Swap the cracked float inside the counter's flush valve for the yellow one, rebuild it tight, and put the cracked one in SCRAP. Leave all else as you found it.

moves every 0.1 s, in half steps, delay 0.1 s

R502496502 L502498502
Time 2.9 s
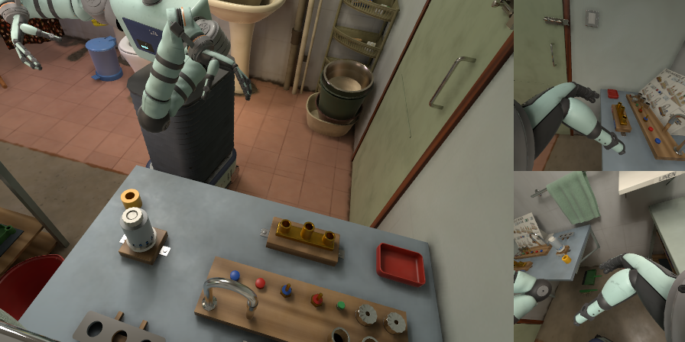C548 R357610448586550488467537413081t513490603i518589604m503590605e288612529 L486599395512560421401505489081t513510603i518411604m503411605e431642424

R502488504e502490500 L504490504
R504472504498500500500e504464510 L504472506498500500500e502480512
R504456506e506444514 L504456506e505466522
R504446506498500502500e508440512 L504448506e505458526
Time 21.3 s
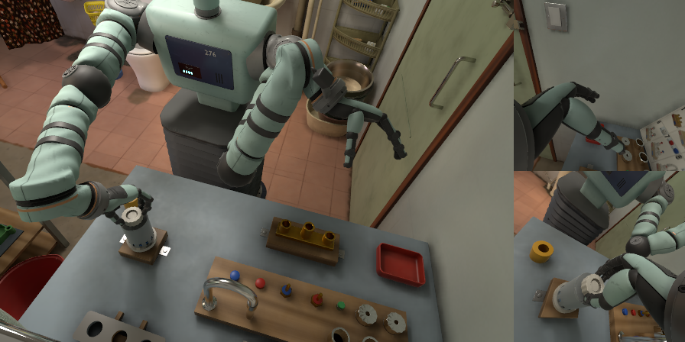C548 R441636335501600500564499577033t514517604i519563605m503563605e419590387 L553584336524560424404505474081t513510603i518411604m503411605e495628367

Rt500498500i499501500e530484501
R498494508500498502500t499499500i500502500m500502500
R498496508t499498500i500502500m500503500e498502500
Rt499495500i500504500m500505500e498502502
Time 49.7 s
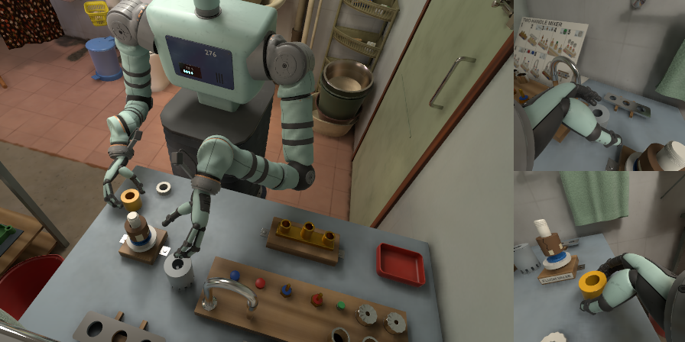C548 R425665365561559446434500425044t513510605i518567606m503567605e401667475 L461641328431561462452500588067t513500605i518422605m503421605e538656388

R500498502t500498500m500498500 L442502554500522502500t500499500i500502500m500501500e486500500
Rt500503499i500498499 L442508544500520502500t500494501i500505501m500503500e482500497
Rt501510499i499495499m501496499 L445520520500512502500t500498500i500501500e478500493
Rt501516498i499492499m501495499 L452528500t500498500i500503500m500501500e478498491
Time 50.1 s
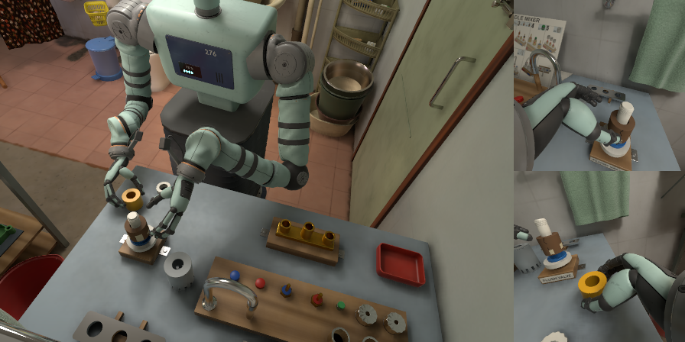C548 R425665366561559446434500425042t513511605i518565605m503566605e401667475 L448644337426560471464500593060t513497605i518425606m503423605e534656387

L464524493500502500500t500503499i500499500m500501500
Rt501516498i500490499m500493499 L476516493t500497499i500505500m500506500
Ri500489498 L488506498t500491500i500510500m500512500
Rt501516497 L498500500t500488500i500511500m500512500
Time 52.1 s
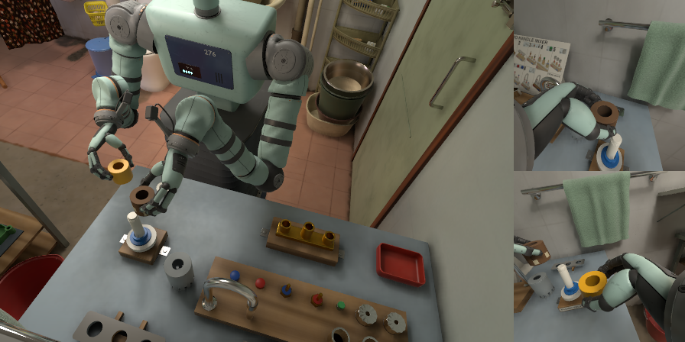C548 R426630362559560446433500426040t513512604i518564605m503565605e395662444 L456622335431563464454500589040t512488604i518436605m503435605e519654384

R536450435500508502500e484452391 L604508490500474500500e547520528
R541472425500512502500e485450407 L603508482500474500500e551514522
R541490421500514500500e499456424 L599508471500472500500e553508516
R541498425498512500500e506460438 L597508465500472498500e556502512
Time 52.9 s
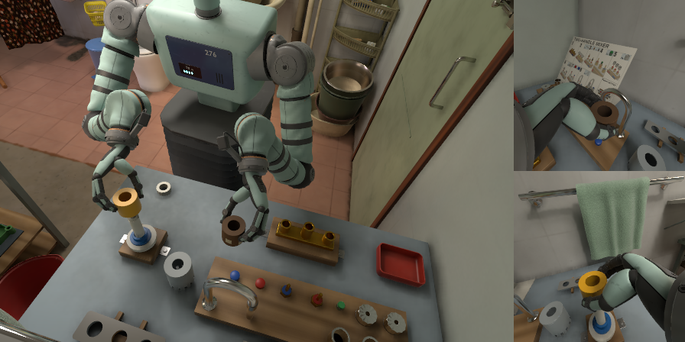C548 R440626336551561440424500435040t513512604i518564605m503565605e393647416 L502626322449563442424499565040t512488604i518436605m503435605e543657392

L601506485498476498500e555496524
R498498502 L600506489498478498500e555496528
L602506496500478500500t502485498i499510499e551494532
L604506502500476500500e549492536
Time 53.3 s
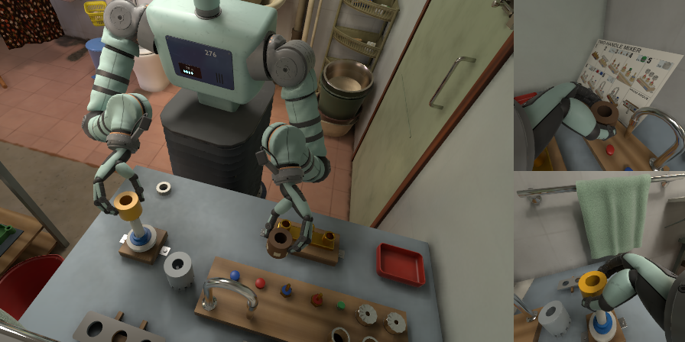C548 R440627335551561440424500435040t513512604i518564605m503565605e393647417 L525628319460563434414500552040t513488605i518436605m503435605e555656398

L602506508500476498500e547494540
L600504515500478498500e541494543
L599504521500478500500e536496545
L597506527500476500500e532496549
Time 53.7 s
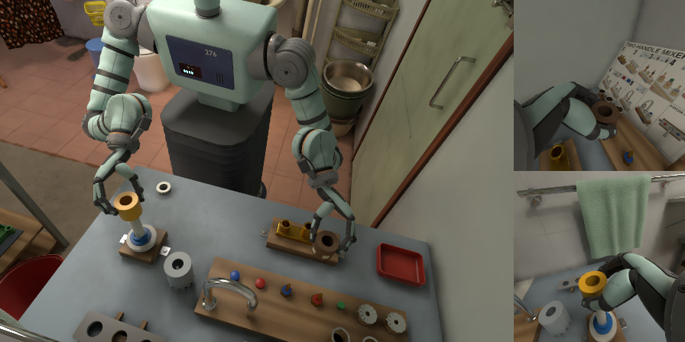C548 R440627335551561440424500435040t513512604i518564605m503565605e392647417 L549630321471563428407499536039t513488605i517436605m503436605e565654409

L597508531500474498500e528496549
L597506533500474498500e524496549
L597506533500474500500e520496545
L597506525500474500500e517492537
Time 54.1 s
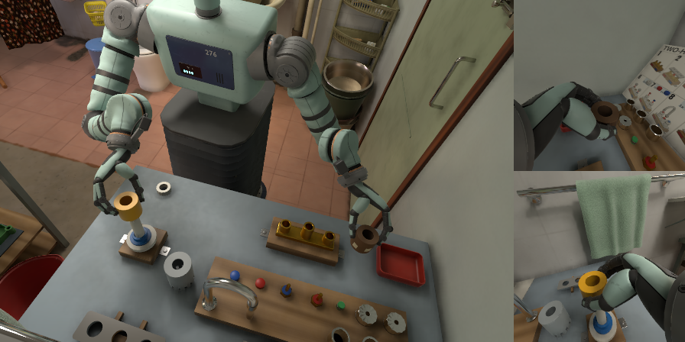C548 R440627335551561440424500435040t513512604i518564605m503565605e392647417 L571632328486563424402500518039t513488605i517436605m503436605e571653420

Rt500516497i500491498 L597510517500474500500e517490527
L598512509500474498500e517490517
L592522501500476498500e514492512
L574546499500480500500t500485497e505496518
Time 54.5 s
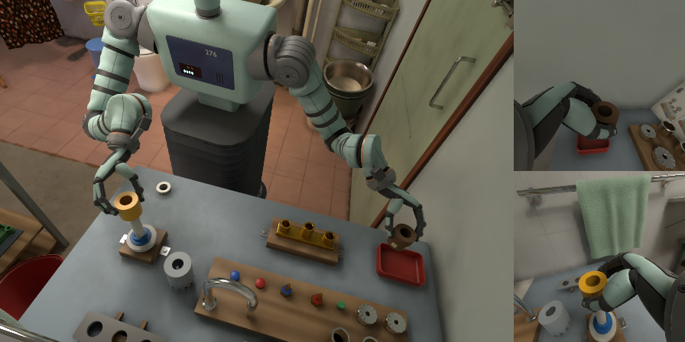C548 R440627335551561440424500435040t512512604i518564605m503565605e392647417 L594636330500563423400500499039t513488605i517436605m503436605e575651425

L550562500500486500500e499502524
L524556503e495506520
L506538502500498498500e494506514
L498516502e496504504
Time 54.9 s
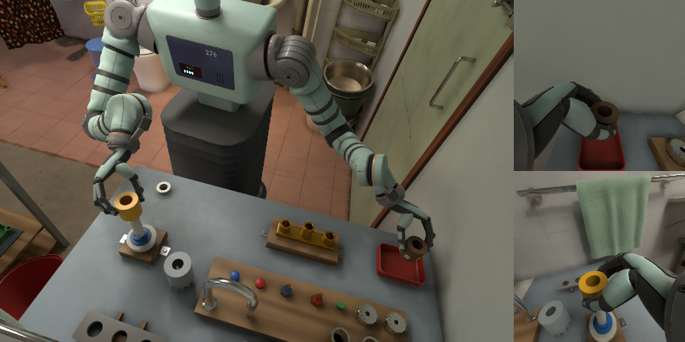C548 R440627335551561440424500435040t512512604i518564605m503565605e392647417 L601648329505563423400500493040t513488604i517436605m503436605e575651430

Le498500500
L498498502
hold
R498500504 L500502502
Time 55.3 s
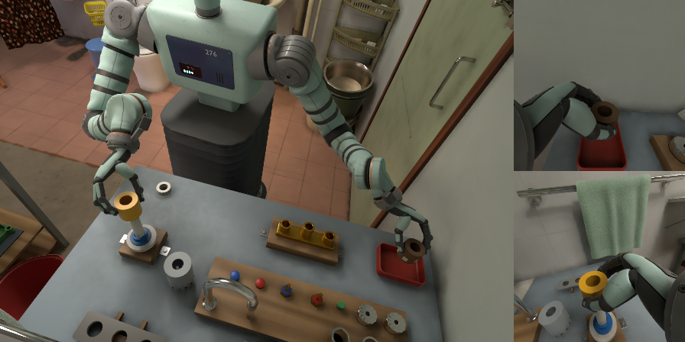C548 R440627335551561440424500435040t512512604i518564605m503565605e392647417 L601649329505563423400500493040t513488604i517436605m503436605e574651430

R498508502502500498500 L506516500
R498516502504500498500 L508532500
R498522502 L506544502e498504512
R498528502502500500500 L502546502e496504512
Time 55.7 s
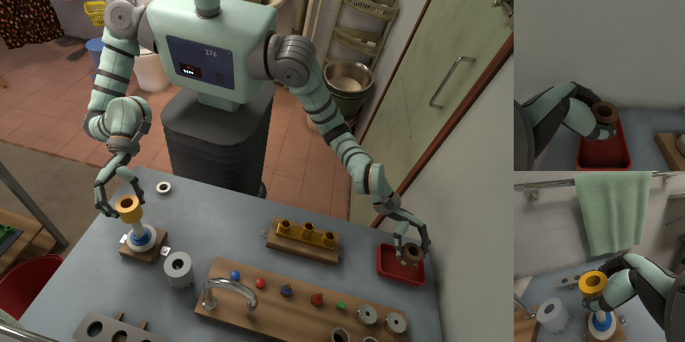C548 R440631335551562441424501435040t512512604i518564605m503565605e392648418 L602657329506564423400500493040t513488604i517436605m503436605e574652432

R498538502 L500536502e494504508
R498548502 L500524502t500490499i500506499m500504499e494502504
R500554502t502516498 L498512502t500498500i500501500m500501500e498502500
R500552504 L498502502t500501500i500499500m500499500e500502498
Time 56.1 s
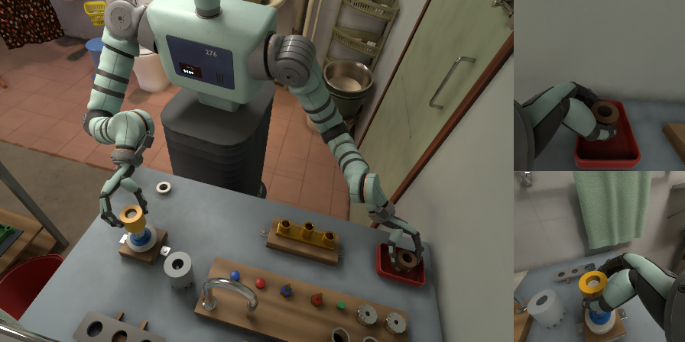C548 R440642335551562441424502435040t512512604i519564605m503565605e389650423 L602663329505563423400500493041t513489604i518436605m503435605e573652434

R498542502 Lt500501500i500499500m500498500e500500498
R498530502t501511499i499494499m500496499 Lt500501500i500498500m500498500
R500514504t500503500i500499500m500499500 Lt500502500i500497500m500497500
R500502502t500499500i500501500m500501500 Lt500506500i500492500m500493500
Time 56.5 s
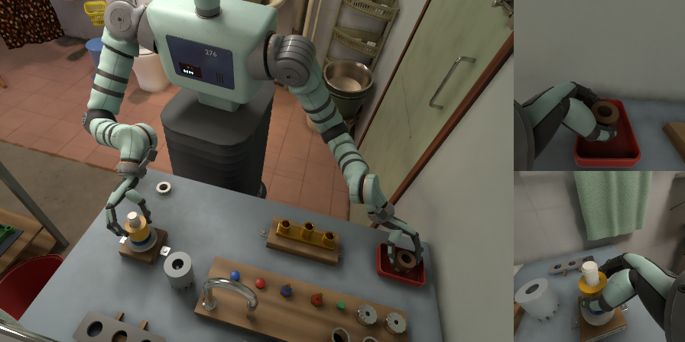C548 R440649335551562441424502435041t513511605i518564605m503565605e388651426 L603663329505563423400500493045t513491604i518433606m503433605e573652434

Rt500499500i500501500m500502500 Li500492500m500493500
R498498502t500498500i500502500m500502500
Ri500503500m500503500
Rt499494500i500508500m500507500
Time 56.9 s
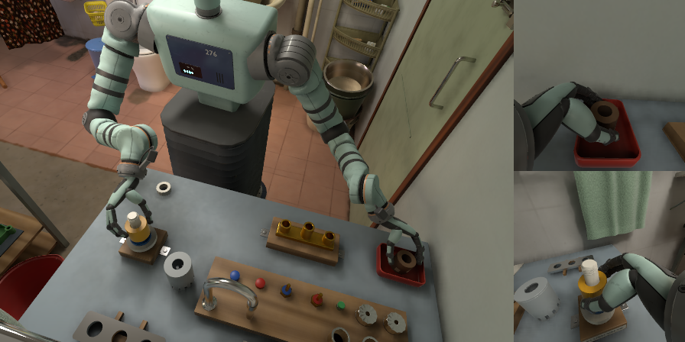C548 R440650335551562441424502435046t513509605i518566605m503568606e388651426 L603663329505563423400500493057t513496604i518425606m503426605e573652434

Ri500508500m500507500
Rt500496500
Rt500499500i499502500 L498496504
Ri499501500 L498494504
hold
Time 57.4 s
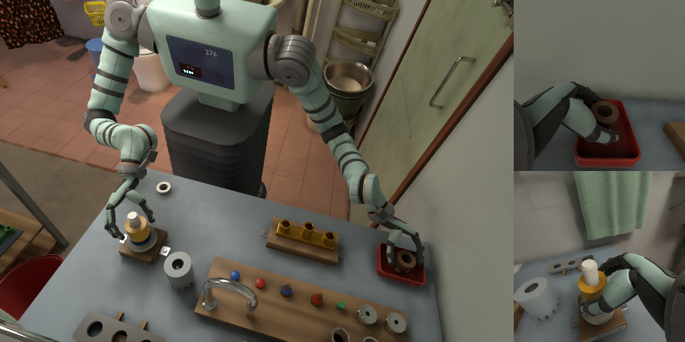C548 R440650335551562441424502435058t513504605i518574605m503574606e388651426 L602663329505563423400500493058t513496604i518425606m503426605e573652434

hold
R489484516i500501500m500501500 L498474504
R477470529t500499500i500502500m500502500 L498448508
R468458545500498502500e473498517 L498424510e512492486
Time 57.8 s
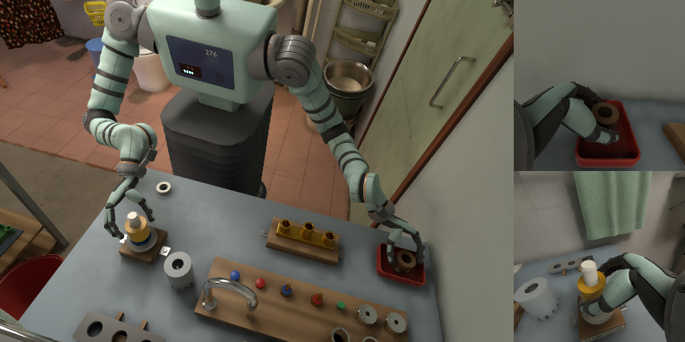C548 R439647337551562441424502435059t512504605i518575605m503575606e386652427 L602660329505563423400500493058t513496604i518425606m503426605e573652434

R464452555502494508500 L492408512m501499500e517488481
R478464553508486514500 L472406511498506500500e511492476
R494480546509480520500 L448418508498514500500t500502500i500499500m500498500e503498476
R505490538511478524500 L424446501500520500500e497502480
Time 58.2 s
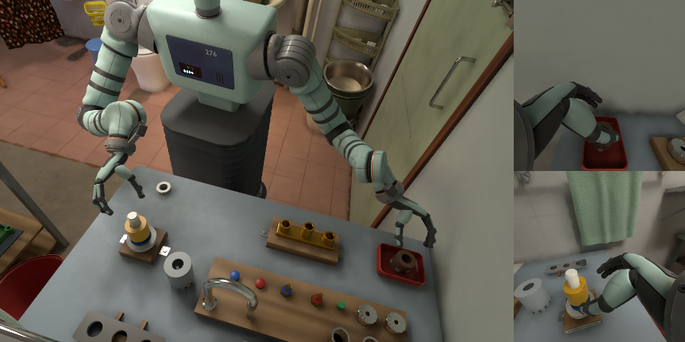C548 R433640348550568447429498430061t512503605i518576605m503576606e380651430 L598641332503563422400500496058t513496604i518425606m504425605e575650429

R509496534511476524500i500499500 L406474499500524500500t500502500i500498500m500498500e490508486
R511498532511476522500m500499500 L400488493498526502500e486510488
R513500532511478522500m500500499 L398494486498528502500t500502500i500498500m500498500e487510482
R513500532511478524500m500499500 L399498481500528500500e485508473
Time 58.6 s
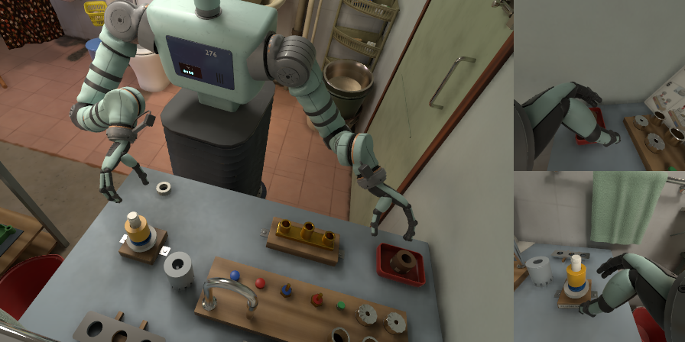C548 R435640356545581462443493418060t512503605i518576605m503576605e378648428 L577636330489562423401500514062t513498604i518423606m504423605e573652426

R513500530511476524500 L401500475500528500500t500502500i500498500m500498500e485508465
R513500530511476522500t500504500i500497500m500498500 L401498471498528502500e483506459
R513500532509478522500t500501500i500499500m500499500 L399496473498526502500t500502500i500498500m500498500e482506455
R513500532509478522500t500504500i500497500m500498500 L399496479500526502500e477506457
